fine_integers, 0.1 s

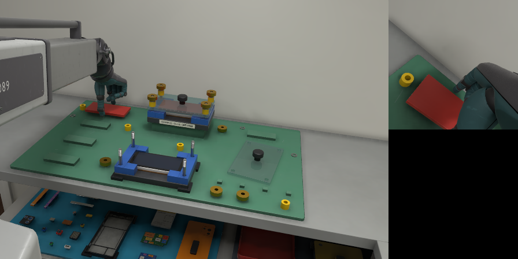R 910 -64 30, 0 0 -100, 97 -26 0, 42, tips 15 6 122, 15 89 122, 7 36 86, -9 32 79, -18 32 70. Base. Camera -166 -246 536, 88 -7 -47, -5 -100 5
91001,-6359,2969,24866,19155,-60,4193,1523,558,12163,1508,8879,12226,652,3623,8626,-862,3163,7856,-1826,3239,7035,0,0,0

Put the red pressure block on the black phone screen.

91003,-6353,2981,24864,19155,-59,3653,1523,958,12163,1508,8379,12226,652,3558,8625,-862,3152,7822,-1799,3265,7072,1,-3,0
